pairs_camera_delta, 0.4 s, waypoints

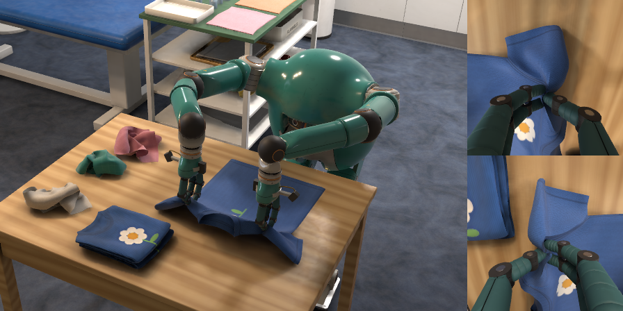R -125 124 1849, -6 87 49, 45 -41 79, 0, tips 0 -6 143, 12 7 145, -12 8 145. L 85 188 1767, -5 87 49, -45 42 -79, 0, tips 0 6 142, 12 -7 144, -12 -8 145. Base. Camera 1978, 2 -84 -55

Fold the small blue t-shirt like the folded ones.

R: position x=+5 y=-48 z=-39 rotation rx=-6.3 ry=-1.9 rz=+2.6 thumb thumb_x=+0 thumb_y=+22 thumb_z=-14 index index_x=+0 index_y=-19 index_z=-10 middle middle_x=+0 middle_y=-19 middle_z=-10 | L: position x=+4 y=-48 z=-40 rotation rx=-6.3 ry=-2.0 rz=+2.7 grip=+1 thumb thumb_x=+0 thumb_y=-21 thumb_z=-13 index index_x=+0 index_y=+18 index_z=-9 middle middle_x=+0 middle_y=+19 middle_z=-9 | base forward=+0 left=+0 turn_left=+0.0
